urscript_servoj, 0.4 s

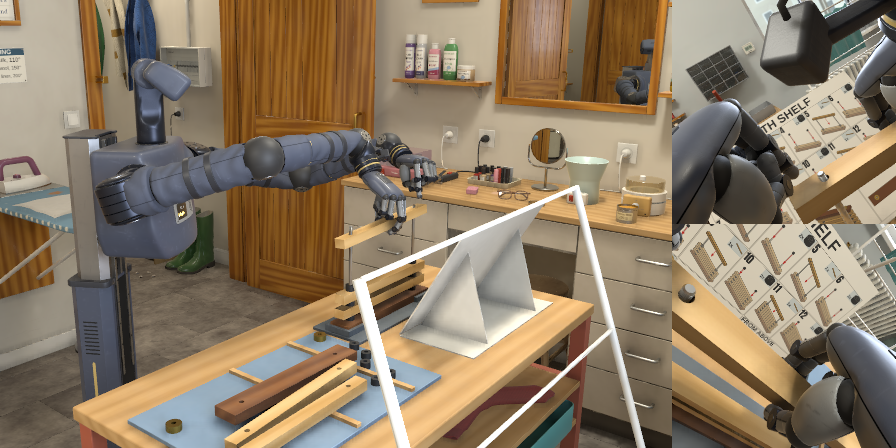R joints 108 2 -102 63 74 -96 86, 643 -26 217, -8 -13 -99, 86 -51 0, 17, tips 16 32 124, 23 63 125, 6 64 125, -10 41 65, -21 39 59. L joints 75 31 -50 67 103 -51 -27, 716 96 276, 24 -55 -80, -56 60 -57, 0, tips 21 -44 80, 18 -47 124, 6 -44 74, -10 -40 66, -22 -39 60. Torso joints 676. Base. Camera 760 -1720 687, -14 96 -26, 99 14 0
servoj([1.8846, 0.0317, -1.7815, 1.1046, 1.2874, -1.6721, 1.4982]) # right
rq_move(211) # right
set_thumb([0.016, 0.032, 0.124]) # right
set_index([0.023, 0.063, 0.125]) # right
set_middle([0.006, 0.064, 0.125]) # right
set_ring([-0.010, 0.041, 0.065]) # right
set_little([-0.021, 0.039, 0.059]) # right
servoj([1.3175, 0.5399, -0.8694, 1.1616, 1.7939, -0.8817, -0.4780]) # left
rq_move(255) # left
set_thumb([0.021, -0.044, 0.080]) # left
set_index([0.018, -0.047, 0.124]) # left
set_middle([0.006, -0.044, 0.074]) # left
set_ring([-0.010, -0.040, 0.066]) # left
set_little([-0.022, -0.039, 0.060]) # left
set_torso([0.676])
set_base([0.000, 0.000, 0.0000])

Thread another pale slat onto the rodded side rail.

servoj([1.9031, 0.1381, -1.7825, 1.2642, 1.2889, -1.6086, 1.6044]) # right
rq_move(255) # right
set_thumb([0.015, 0.039, 0.122]) # right
set_index([0.023, 0.059, 0.124]) # right
set_middle([0.006, 0.059, 0.123]) # right
set_ring([-0.010, 0.041, 0.061]) # right
set_little([-0.021, 0.040, 0.055]) # right
servoj([1.3183, 0.5408, -0.8697, 1.1638, 1.7932, -0.8815, -0.4755]) # left
set_index([0.017, -0.048, 0.125]) # left
set_middle([0.006, -0.043, 0.075]) # left
